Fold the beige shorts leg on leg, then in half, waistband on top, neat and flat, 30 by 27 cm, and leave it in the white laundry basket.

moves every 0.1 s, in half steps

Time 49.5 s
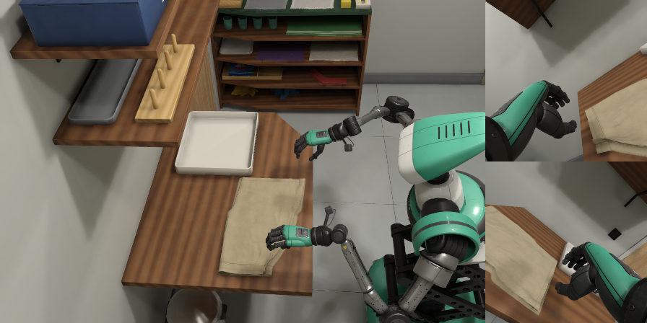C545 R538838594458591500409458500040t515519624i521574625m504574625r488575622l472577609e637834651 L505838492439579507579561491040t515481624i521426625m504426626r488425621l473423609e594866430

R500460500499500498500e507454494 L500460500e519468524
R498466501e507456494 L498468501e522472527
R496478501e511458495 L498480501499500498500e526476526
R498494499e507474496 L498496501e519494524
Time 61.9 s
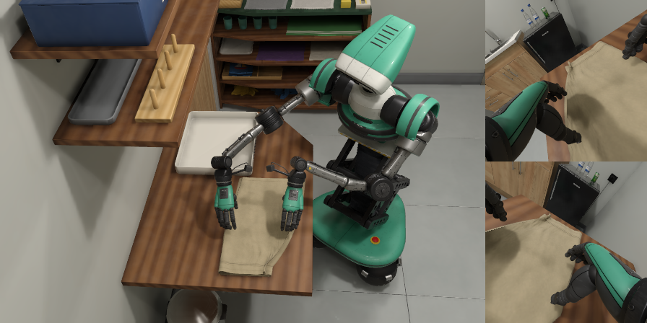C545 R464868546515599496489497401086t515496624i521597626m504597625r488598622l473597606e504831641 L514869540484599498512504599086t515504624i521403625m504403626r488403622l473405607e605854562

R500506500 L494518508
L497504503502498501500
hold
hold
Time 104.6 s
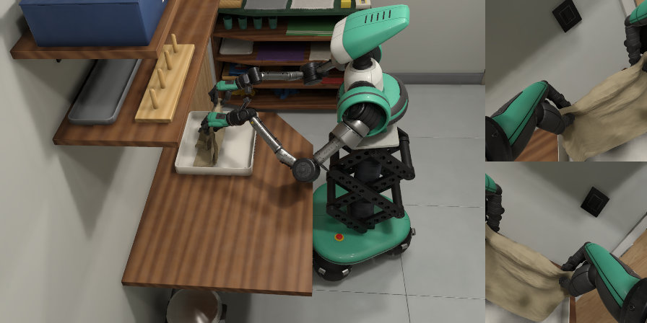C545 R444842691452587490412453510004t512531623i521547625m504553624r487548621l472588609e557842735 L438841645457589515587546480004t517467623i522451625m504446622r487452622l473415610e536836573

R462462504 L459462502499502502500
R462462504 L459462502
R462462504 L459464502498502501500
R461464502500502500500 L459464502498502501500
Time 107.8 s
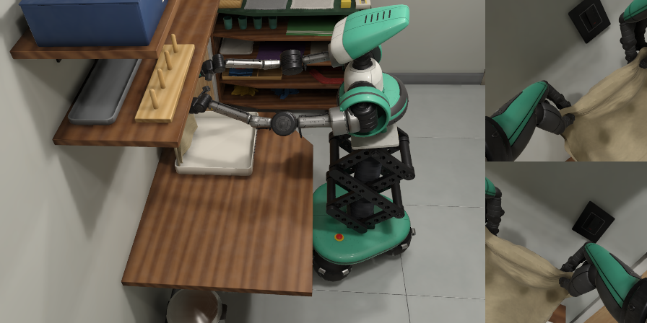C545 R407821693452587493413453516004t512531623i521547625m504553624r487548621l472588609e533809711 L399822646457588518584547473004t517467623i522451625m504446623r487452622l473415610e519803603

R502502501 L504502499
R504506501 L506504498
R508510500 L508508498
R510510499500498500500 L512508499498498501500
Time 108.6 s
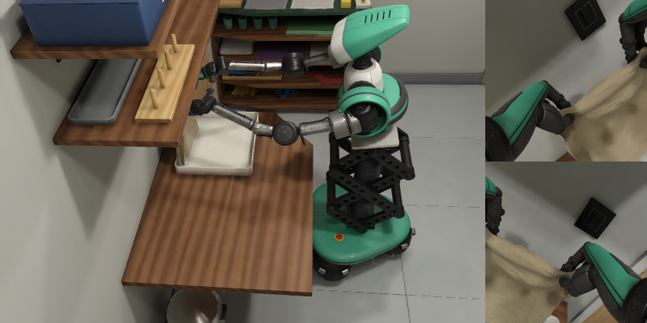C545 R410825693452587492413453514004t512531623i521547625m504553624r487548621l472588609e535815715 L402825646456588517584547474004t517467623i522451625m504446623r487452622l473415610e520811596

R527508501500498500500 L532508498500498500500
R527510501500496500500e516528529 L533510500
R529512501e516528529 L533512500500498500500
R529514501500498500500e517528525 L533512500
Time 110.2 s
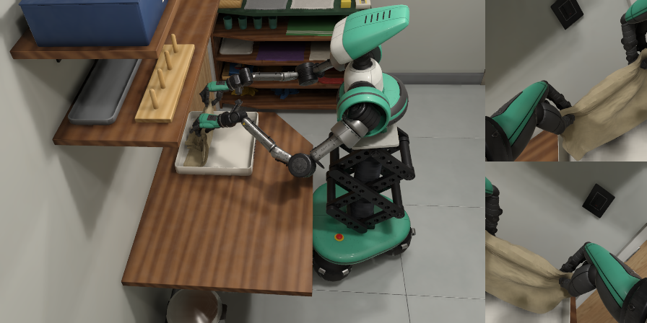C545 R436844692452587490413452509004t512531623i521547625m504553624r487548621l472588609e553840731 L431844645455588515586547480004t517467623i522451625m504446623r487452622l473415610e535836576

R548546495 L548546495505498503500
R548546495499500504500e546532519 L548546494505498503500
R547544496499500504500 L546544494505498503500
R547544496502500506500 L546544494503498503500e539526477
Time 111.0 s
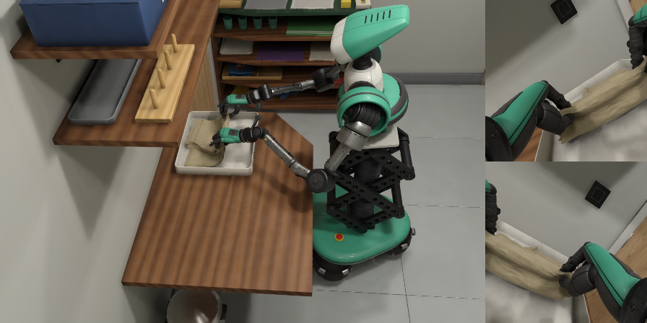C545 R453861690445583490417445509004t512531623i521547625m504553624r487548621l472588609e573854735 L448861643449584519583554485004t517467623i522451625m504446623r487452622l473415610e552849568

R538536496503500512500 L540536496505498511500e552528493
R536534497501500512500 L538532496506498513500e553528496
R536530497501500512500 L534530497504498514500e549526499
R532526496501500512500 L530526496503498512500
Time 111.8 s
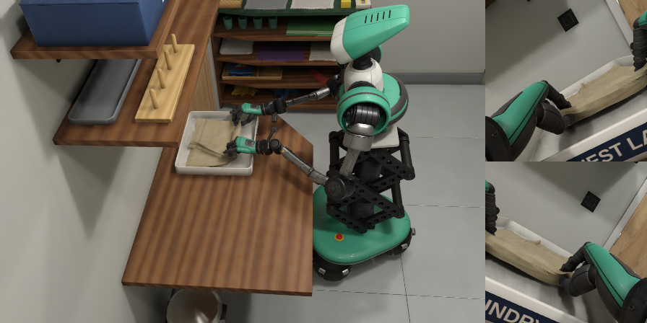C545 R467873688432573492427433508004t512531623i521548625m504553624r488549621l472588609e592861732 L462873642436574522573567490003t517467623i522451625m504446623r487452622l473415610e570858567

R512506499 L512506499
R506506500 L506504498
R502502499
L502500499
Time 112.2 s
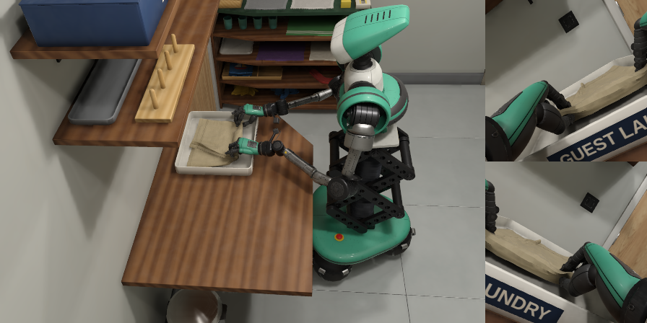C545 R468874688431572492427432508004t512531623i521548625m504553624r488549621l472589609e594862731 L463874642435573522573568490003t517467623i522451625m504446623r487452622l473415610e573859567

hold
hold
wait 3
R500502500
hold
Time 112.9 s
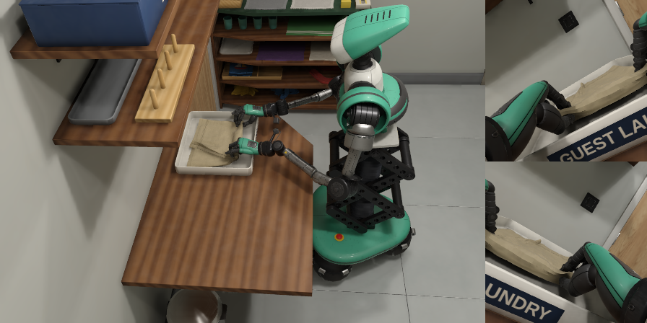C545 R468874688431572492427432508004t512531623i521548625m504553624r488549621l472589609e594862731 L463874642435573522573568490003t517467623i522451625m504446623r487452622l473415610e573859567

hold
hold
R500498500t505524491i498487494m500497498r500501500 Lt501478491i497515493m499500500r500498500l500501500
R502496499t504509497i500504500m500508500r499514502l500496501 L498498501t499493497i499495500m500490502r499489501l500502500
R502496499499500498500t503490500i500525502m500518501r498523502l500495500 L500498500501500498500t498511501i500481502m500484503r499474501
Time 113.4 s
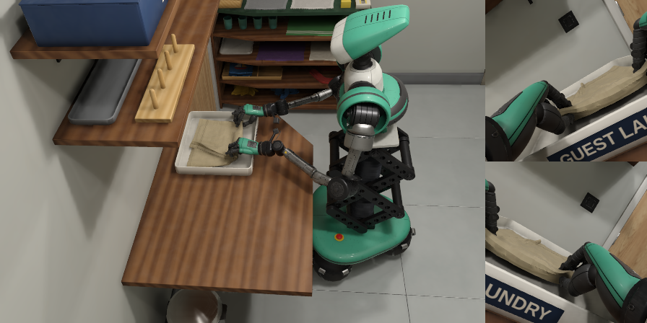C545 R468874688431572492427432508006t513533623i523551625m504558624r487556622l472586610e594862731 L463874642435573522573568490006t516466623i523447626m504441624r487446622l473416610e572859568

R502496499499500496500t502483501i498529500m500522501r498523501l500495500 L502498499501500496500t498518502i498475501m500480502r499473500l500502500
R502496499498500494500t501479502i498524499m500518501r500515500l500497500 L502496499499500496500t499522502i498475499m500484501r500483500l500503500
R502496499498500494500t500488501i499513498r501506499l500501499 L502496499499500496500t500512500i499485498r501496499
R502494499498500494500t500497500i499505500m500503500r501505499l501498499 L502494501498500492500t500504500i499494499r501496499
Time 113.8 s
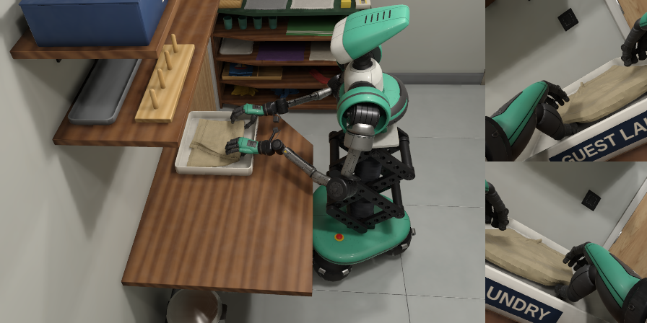C545 R469873688434575491425435508049t515514624i521578625m504578625r487575622l472583610e593861732 L464873641437575522575566490049t515486624i521421625m504422625r487425622l472419610e571858567

R502492501500500492500i500501500 L504494501499500490500t500499500
R504492501499500490500t500501500 L504492499499500490500
R506494500499500490500 L506494498499500490500
R508494498499500490500r500501500 L508492500497500490500
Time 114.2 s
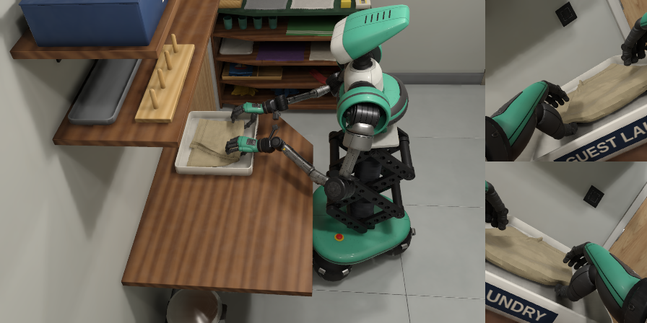C545 R470872688439579491421440509048t515515624i521578625m504578625r487578622l473581609e591860735 L465872641443579521579560490048t515485625i521421626m504422625r487421622l472419610e569856565

R508492498499500490500 L510492499497500490500
R510492499497500490500 L510494497497500490500
R512490499497500490500 L510492497499500490500
R512490499499500490500 L512488499499500490500
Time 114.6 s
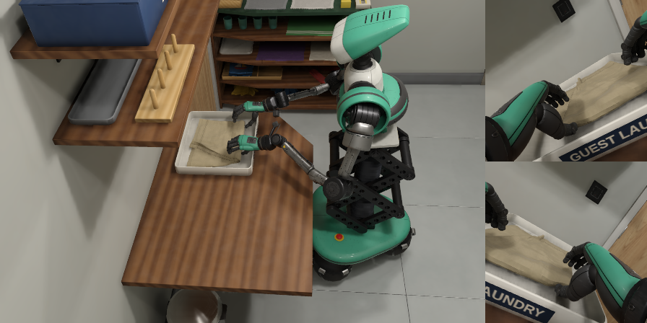C545 R472871688445583490417445509048t515515624i521578625m504578625r487579622l473581609e590859737 L467871641448583520583554489048t515485625i521421626m504422625r487421621l472419610e567855563

R514486498499500490500 L514486498499500490500
R516482498500500492500 L518482499498500492500
R518478499498500494500 L520478497498500494500
R521472503499500496500 L519472495499500496500
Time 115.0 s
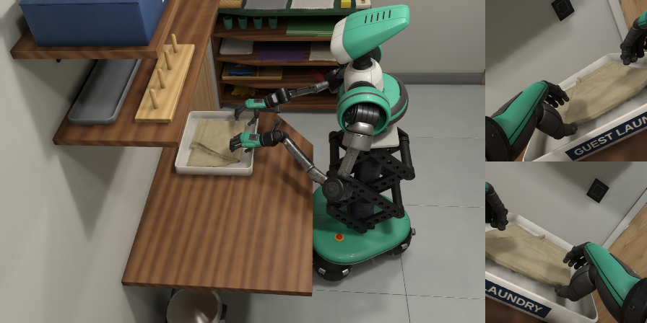C545 R476867687449585490414450510048t515515624i521578625m504578625r487579622l473581609e589858738 L471867641453586519586550489048t515485625i521421626m504422625r487421621l472419610e566853562

R522466506498500494500e500488523 L520466489500500494500e494484479
R525458516500500492500 L522460480500500492500e492478471
R529452523500500492500 L523452471498500492500e495472464
R534448536499500490500 L524448458497500490500
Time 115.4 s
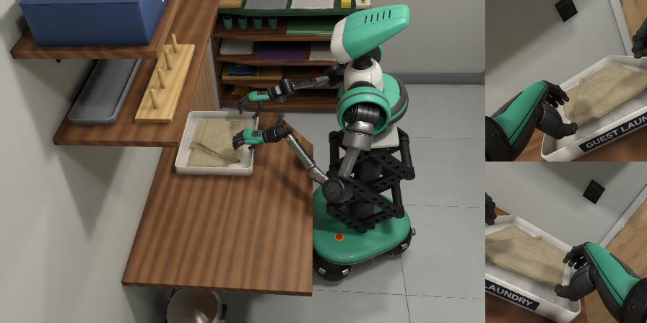C545 R481859691453588489412454510048t515515624i521578625m504578625r487579622l473581609e589855744 L475859636457588519588546488048t515485625i521421626m504422625r487421621l472419610e565849556

R537446546499500490500 L525444448499500490500
R538448556499500490500 L527448439499500490500
R538450558499500490500 L526450435497500490500
R535456555500500492500 L523458438498500492500
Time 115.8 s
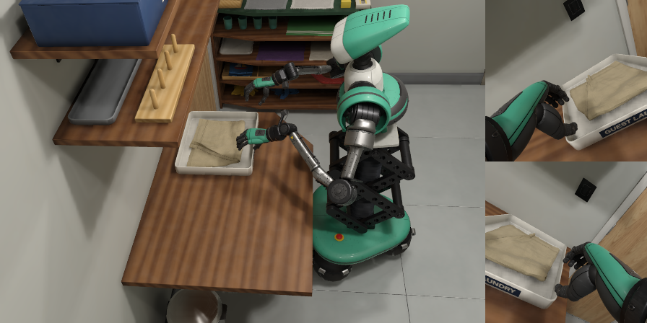C545 R489848702460591489409461510048t515515624i521578625m504578625r487579622l473581609e592848753 L481849624463591518591540488048t515485625i521421626m504422625r487421621l472419610e567840545

R531464548498500494500 L519464447498500494500
R522476538498500494500 L515476461498500494500
R515484525500500494500 L509482473498500494500
R507492513 L505492486
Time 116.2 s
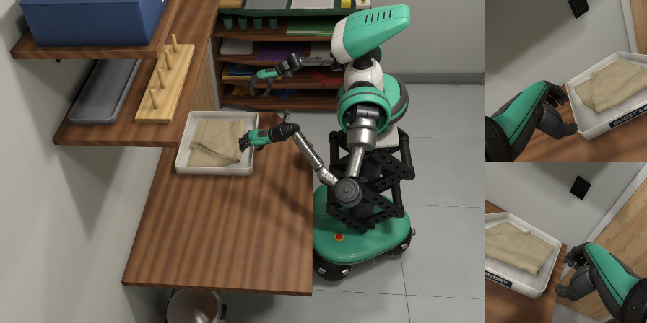C545 R494844708463592488407464510048t515515624i521578625m504578625r487579622l473581609e596843760 L484844616466592518592536488048t515485625i521421626m504422625r487421621l472419610e571832537

hold
hold
hold
hold
R488500493499500498500t500503500i500498500m500497500r500497500l500496500
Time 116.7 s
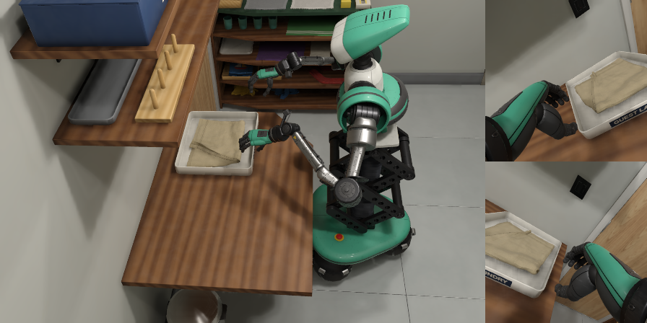C545 R494844708463592489407464510048t515515624i521578625m504578625r487579622l473581609e596842760 L484844616466593517593536488048t515485625i521421626m504422625r487421621l472419610e571831537

R474500486500500494500t500505500i500495500m500495500r500495500l500494500
R461500479502502491500m500495500r500495500l500494500
R454500475503502489500t500504500i500496500m500495500r500495500l500494500
R451500472503500489500t500504500i500496500m500495500r500495500l500494500
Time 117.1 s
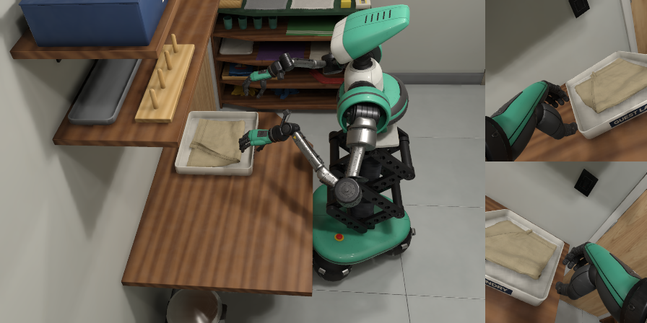C545 R486844704469595490405471511038t515520624i521573625m504572625r487573622l473573609e586844756 L484844616466593517593536488048t515485625i521421626m504422625r487421621l472419610e571831537

R446502469503500489500t500504500i500496500m500495500r500495500l500495500
R444504467505502486500t500504500i500496500m500495500r500495500l500495500
R443504463505502486500t500504500i500496500m500495500r500495500l500495500
R443504463507500486500t500504500i500496500m500495500r500495500l500495500
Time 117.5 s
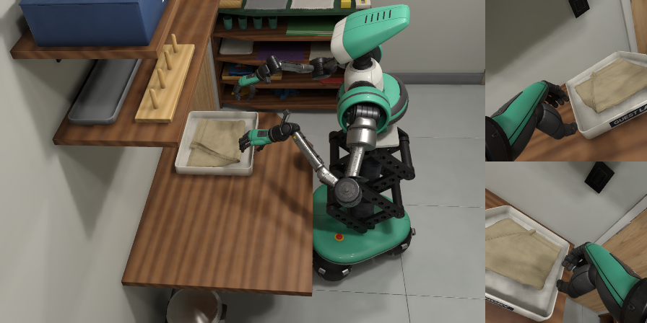C545 R476845699477597493403478511029t515524624i521569625m504567625r487567622l472567609e570844747 L484844616466593517593536488048t515485625i521421626m504422625r487421621l472419610e571831537

R443508463507500488500t500504500i500496500m500495500r500495500l500495500
R445510463505502488500t500504500i500496500m500495500r500495500l500496500
R449512464506502490500t500504500i500496500m500495500r500495500l500496500
R454512467506500490500t500505500i500496500m500495500r500495500l500496500
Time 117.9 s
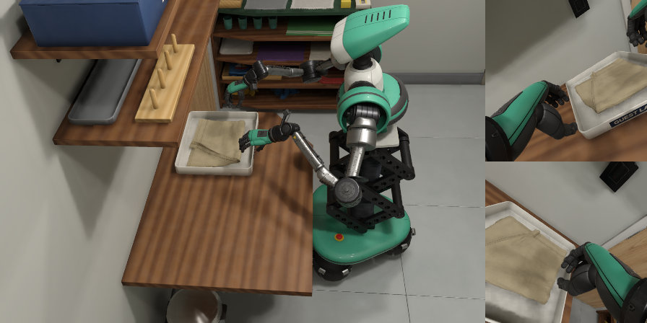C545 R465847692486599497401487511019t515529624i521564625m504561625r487561622l472562609e557841737 L484844616466593517593536488048t515485625i521421626m504422625r487421621l472419610e571831537

R457512470506500490500t500505500i500496500m500495500r500495500l500496500
R464512474504500493500t500505500i500496500m500495500r500495500l500496500
R472510479503500495500t500505500i500496500m500495500r500495500l500496500
R484506488501500498500t499505500i500496500m500495500r500494500l500495500
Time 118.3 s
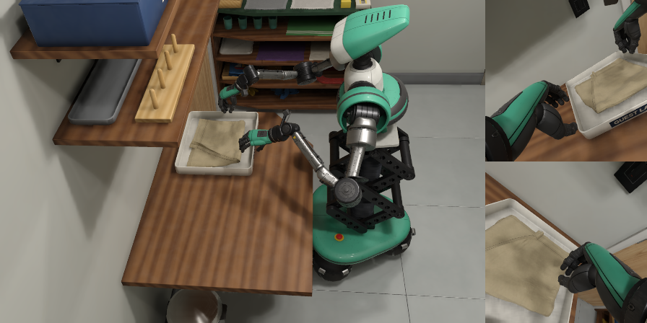C545 R457850686493600500401493511006t516535624i521558625m504554625r487554622l472556609e550837729 L484844616466593517593536488048t515485625i521421626m504422625r487421621l472419610e571831537

Rt499505500i500496500m500496500
Rt500505500i500496500
Rt500505500i500496500
Rt500505500i500495500
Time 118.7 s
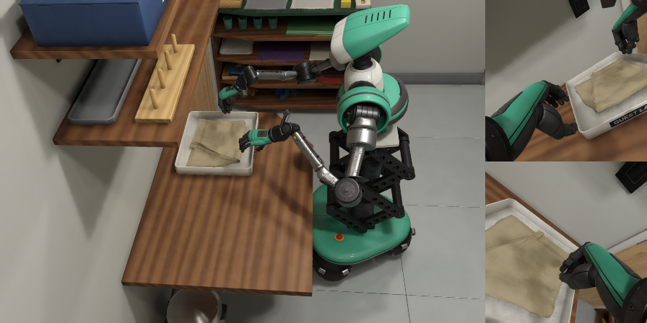C545 R457850686493600500401493511000t515541625i521554625m504551625r487551622l472553609e549837728 L484844616466593517593536488048t515485625i521421626m504422625r487421621l472419610e571831537

R500506500t500503499i500499500m500499500 L500506500
R500522500t501512495i500494497m500496498e500534485 L500522500e504536509
R500542500t503523490i499489495m501494497e499566473 L500540500499500498500e507572517
R500558500501500498500t502516494i499492497m501496498e498586469 L499554498e506592523
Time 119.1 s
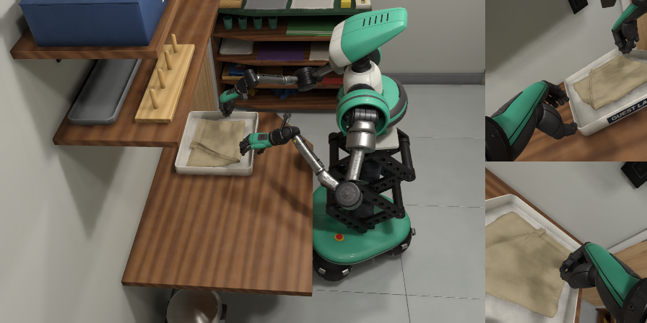C545 R457856686493600500401493511000t515546623i521553625m504549625r487551622l472553609e550843726 L484850616467593517593535488048t515485625i521421626m504422625r487421621l472419610e572838539

R496550501t501505498i500497499m500499499e497580472 L498548499e506590523
R500538500t501500500i500498500m500500499e495574472 L500540500e504584524
R502518499501502502500t500500499i500498499m500500499e493560473 L502520499501500502500e500574523
R502498499t500501499m500499500e496532478 L502502499e501546520
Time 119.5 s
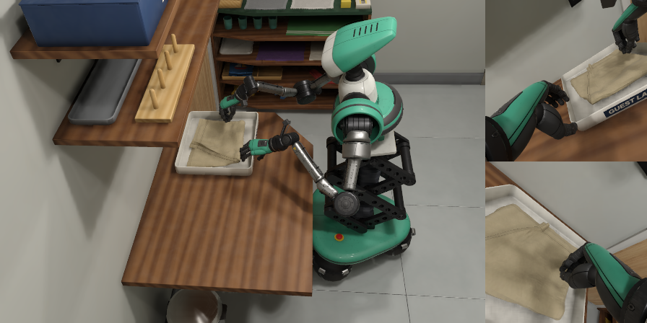C545 R457863686493600501401493511000t515544623i521554626m504550625r487551622l472553609e549858720 L484857616467593518593535488048t515485625i521421626m504422625r487421621l472419610e572855543

Re501508487 Le501518512
hold
L502502501
hold
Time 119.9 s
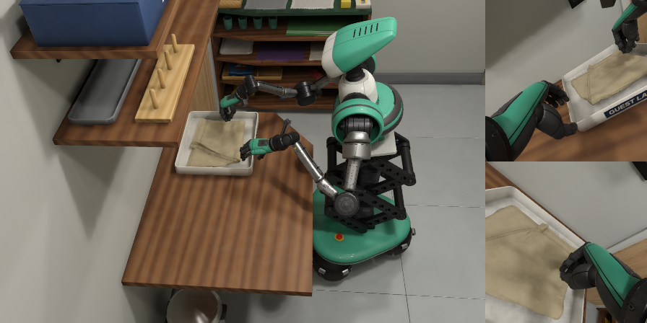C545 R457862686493600501401493511000t515543623i521554625m504550625r487551622l472553609e549859719 L484856616467593518593536488048t515485625i521421626m504422625r487421621l472419610e572857545

hold
R493502496499498502500
R483500492500498506500t500503500i500497500e494494508
R472500487501496510500e490486515
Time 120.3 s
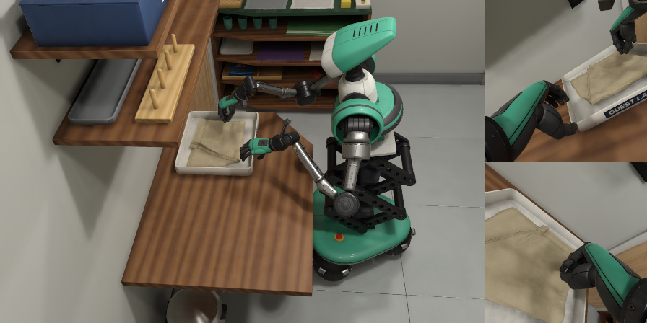C545 R455863685491600500401491510000t515543623i521554625m504550625r487551622l472553609e548859719 L484856616467593518593536488048t515485625i521421626m504422625r487421621l472419610e572857545

R465500486501496512500i500497499e485480521
R461502483501496512500e484476519
R458504482502496514500e483476515
R456502481502496514500e482474511
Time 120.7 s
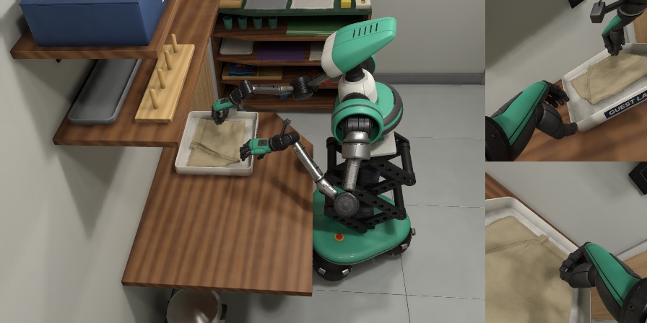C545 R447863682483599501402483508000t515543624i521553625m504550625r487551622l472553609e545854722 L484856616467593518593536488048t515485625i521421626m504422625r487421621l472419610e572857545

R453504479500496515500e481474507
R451504478500496516500e480472503
R449506478500496516500e484478494
R449506478500496516500
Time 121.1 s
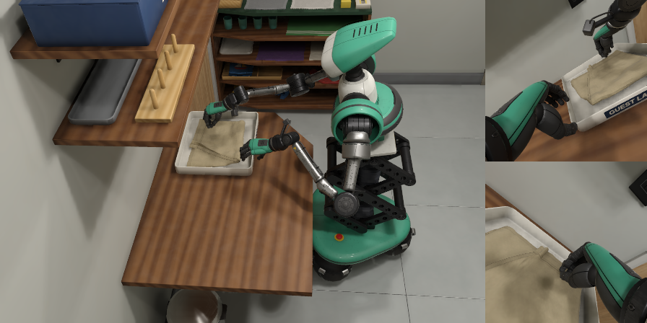C545 R435864678472596501404472504000t515543624i521554625m504550625r487551622l472553609e541848723 L484856616467593518593536488048t515485625i521421626m504422625r487421621l472419610e572857545

R449508478500496516500
R449510478500496516500
R447514479500498516500
R449516480500498515500
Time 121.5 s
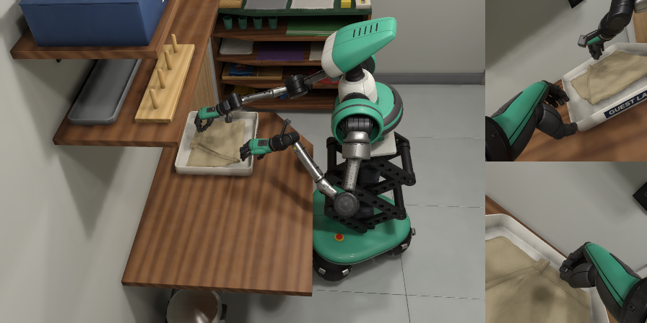C545 R424866674462592501408462502000t515543624i521554625m504550625r487551622l472553609e538846716 L484856616467593518593536488048t515485625i521421626m504422625r487421621l472419610e572857545

R456520481499498513500
R467522484501498510500
R476524486
R485526490
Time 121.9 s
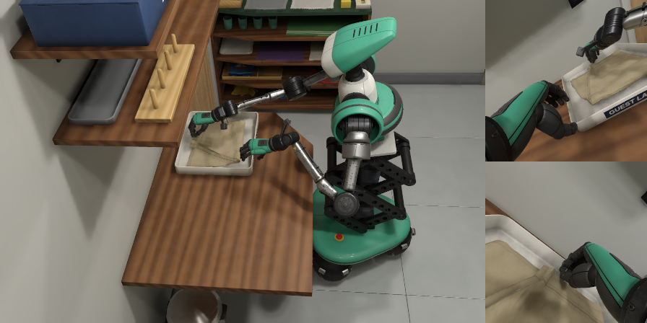C545 R418870671457590501410457501000t515543624i521554625m504550625r487551622l472553609e536844710 L484856616467593518593536488048t515485625i521421626m504422625r487421621l472419610e572857545

R492528492
R497520495
Rt501505498i499496499m500497499r500496500l500496500
Rt502517493i499490496m501494497
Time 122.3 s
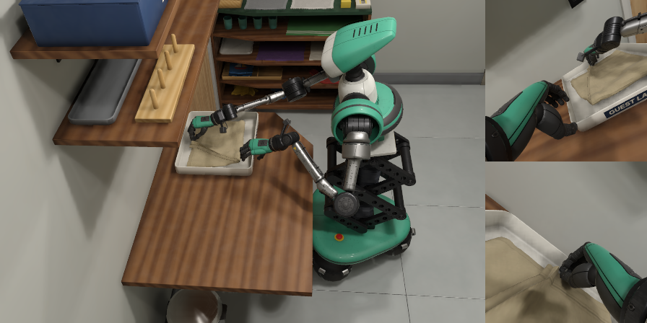C545 R416874670457590501410457501000t515544624i521554625m504550625r487550622l472553609e536843707 L484856616467593518593536488048t515485625i521421626m504422625r487421621l472419610e572857545

Rt504527486i498485493m501491496
Rt504528485i499484492
R501500498m501492496
R501500496t504525487
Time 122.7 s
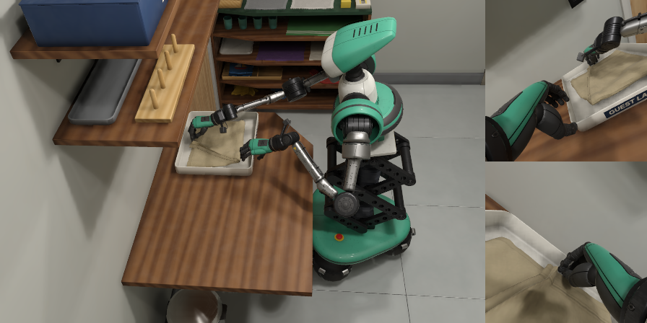C545 R417874669457590501410457502000t516555619i525549623m504546624r487547622l472549609e536843707 L484856616467593518593536488048t515485625i521421626m504422625r487421621l472419610e572857545

R500498492t503520489i495487494
R499498490t502514492i495492496e496494499
R500498485t502513492e494490500
R500500485i496490495e495490497
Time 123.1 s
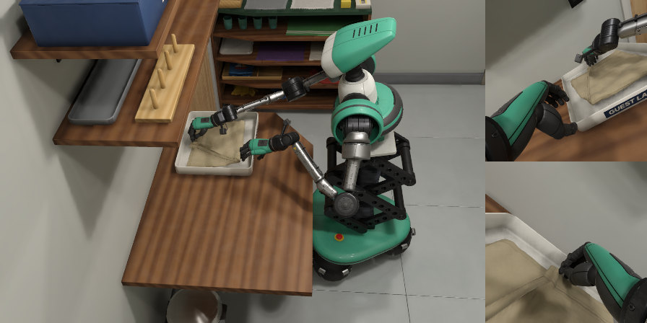C545 R416874667457590501410457502000t515558618i523549623m505546624r487547622l472549609e535842707 L484856616467593518593536488048t515485625i521421626m504422625r487421621l472419610e572857545

R500500484499500502500e496488493
R500500484e496488493
R498500484i498489495e494488491
R498504486e493490489
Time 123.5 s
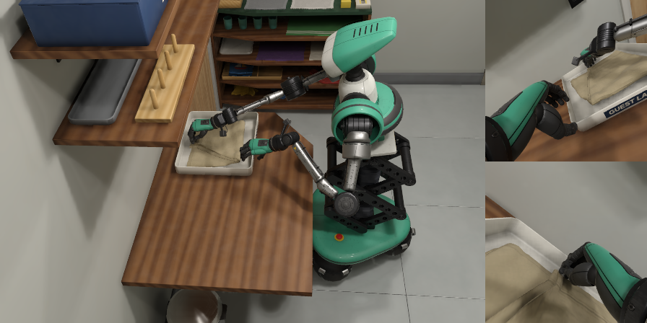C545 R416874664456590500410456502000t515558618i522549623m505546624r487547622l472549609e534840705 L484856616467593518593536488048t515485625i521421626m504422625r487421621l472419610e572857545

R499506488e494490491
R499504490e496490493
R500506492e497492495
R500508494e497494495
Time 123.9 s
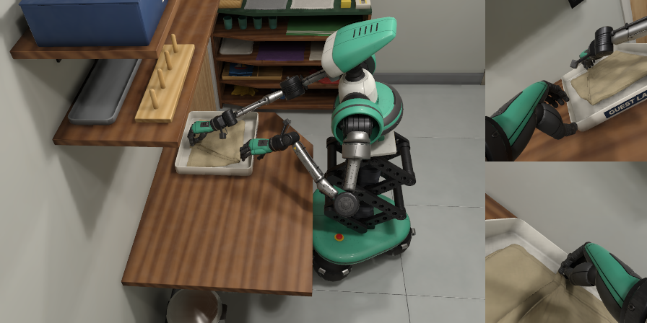C545 R416876662456590500410456502000t515558618i523548623m505546624r487547622l472549609e533838704 L484856616467593518593536488048t515485625i521421626m504422625r487421621l472419610e572857545

R501508496e497496497
Re496498499
hold
hold
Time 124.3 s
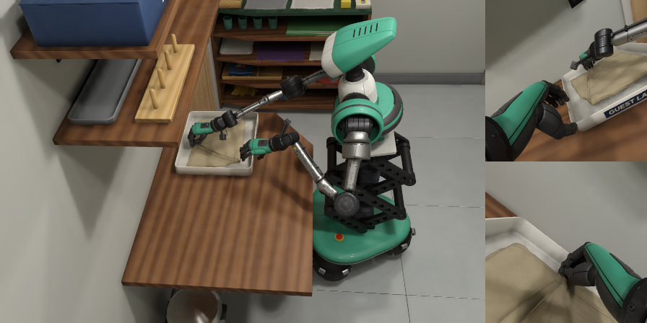C545 R416877662456590500410456502000t515558618i523548623m505546624r487547622l472549609e533837704 L484856616467593518593535488048t515485625i521421626m504422625r487421621l472419610e572857545

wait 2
R500502500
R500504500
R500506500
hold
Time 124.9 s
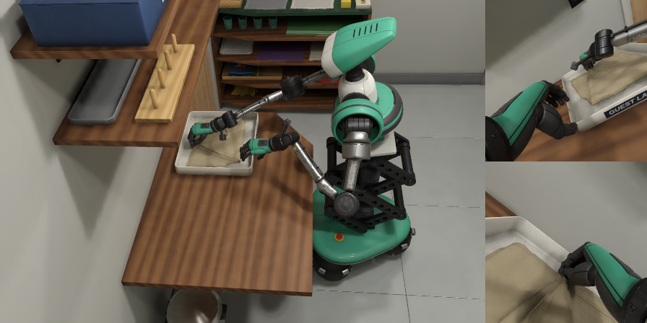C545 R416877662456590500410456502000t515558618i523548623m505546624r487547622l472549609e533838703 L484856616467593518593536488048t515485625i521421626m504422625r487421621l472419610e572857545

R500504500
R500504500
R500506500
hold
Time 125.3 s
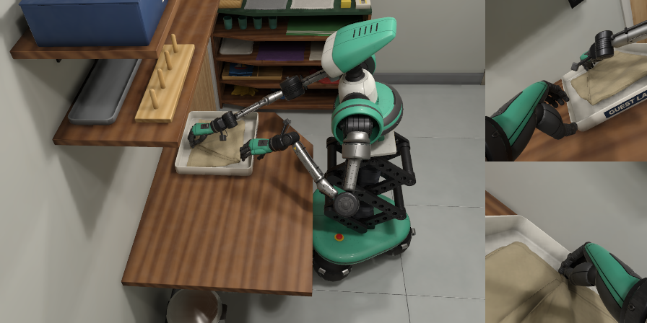C545 R416878662456590500410456502000t515558618i523548623m505546624r487547622l472549609e533838703 L484856616467593518593536488048t515485625i521421626m504422625r487421621l472419610e572857545

hold
hold
R500504500
hold
hold
R501504502
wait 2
R500490500
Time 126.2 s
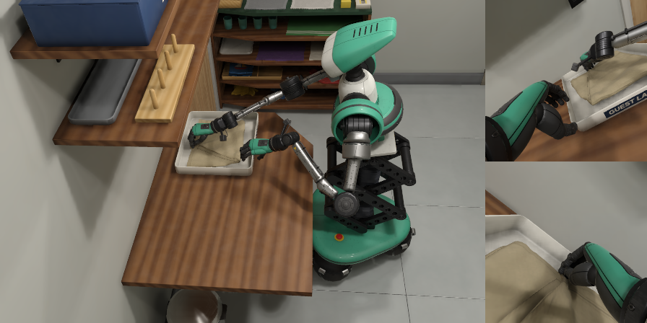C545 R416878662455590500410455502000t515558618i523548623m505546624r487547622l472549609e533838703 L484856616467593518593536488048t515485625i521421626m504422625r487421621l472419610e572857545

R500476500501500498500e491484515
R500462500e487472520
R502456501501502498500e487470522
R510452506501502496500e492476525
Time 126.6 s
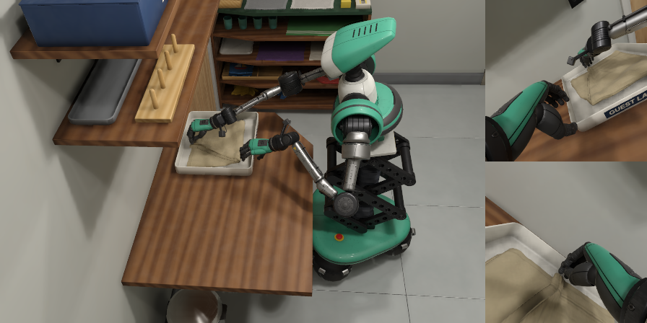C545 R416871662457590502410457502000t515558618i523548623m505546624r487547622l472549609e531834706 L484856616467593518593536488048t515485625i521421626m504422625r487421621l472419610e572857545

R517454510500502492500
R528454521499504488500
R540456527498504484500
R547460531499504482500t503510494i497491496m500497497r500504500l500504500
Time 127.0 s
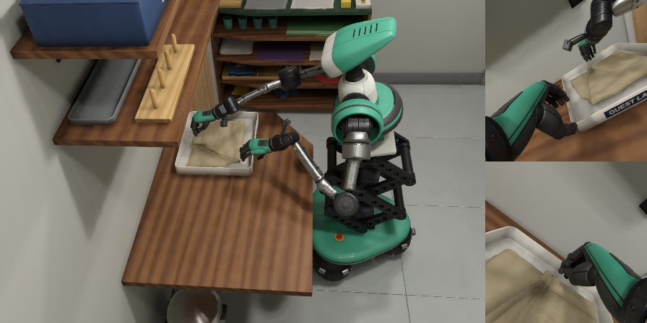C545 R423862666465594502407465505000t515558618i523548623m505546624r487547622l472549609e531832714 L484856616467593518593536488048t515485625i521421626m504422625r487421621l472419610e572857545

R548464533499504482500t501502498i498495499m499499498
R550468532499504482500t500494501i499499501m499502499
R550472532500504484500t499488503i500502502m499503501
R552474532500504484500i501502501
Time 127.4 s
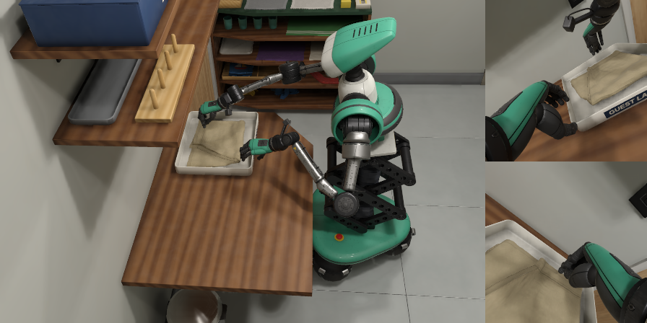C545 R433856672476597502403476507000t514555617i523550625m503547623r487551622l472553609e532831723 L484856616467593518593536488048t515485625i521421626m504422625r487421621l472419610e572857545

R552478534498502484500t499490503
R552480534498502486500t498490503i501502500m500504502
R552482534498504486500i501503501
R549484530501504487500t498490502i501504501
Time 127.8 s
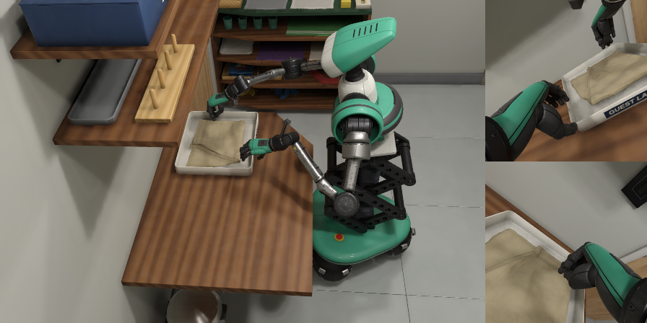C545 R445852679485599501402485510000t514554617i523549625m504546623r487551622l472553609e535831732 L484856616467593518593536488048t515485625i521421626m504422625r487421621l472419610e572857545

R549486530499502488500t497490502m499504502
R547492529499502490500i502505501
R543494528499502490500t496491503i502506502
R537496523500502492500t496491503m499504503
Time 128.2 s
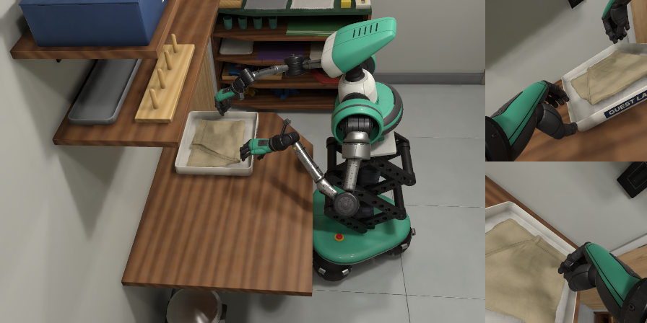C545 R454850684491600501401491511000t514553616i524549624m503546623r487551622l472553609e538832738 L484856616467593518593536488048t515485625i521421626m504422625r487421621l472419610e572857545

R530498519498500494500t496480504i502505503m499505503
R517500510499500496500t495483504i502504502
R507500504t495484503
Rt498491502i500499500
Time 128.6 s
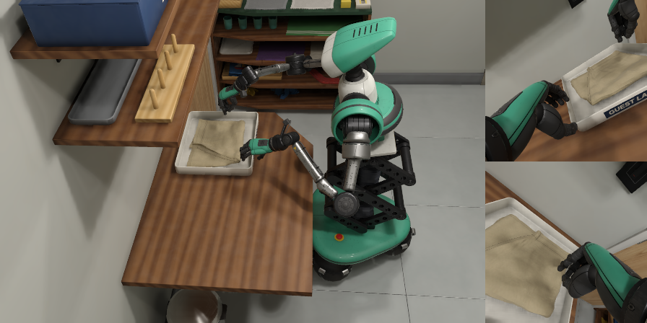C545 R457850686494600501401493511001t510536619i526553627m503551625r487551622l472553609e540833741 L484856616467593518593536488048t515485625i521421626m504422625r487421621l472419610e572857545

Rt501495502i499499500m501500500
Rt502497502i498499499m501500500
R505498503t502496502i498512502m500511500r501510500l500510500 L499498498t500505500i500495500m500495500r500495500l500495500
R510494508499500502500t502492502i500517502m500513500r500516500l500515500 L499496496t500511500i500490500m500489500r500489500l500490499
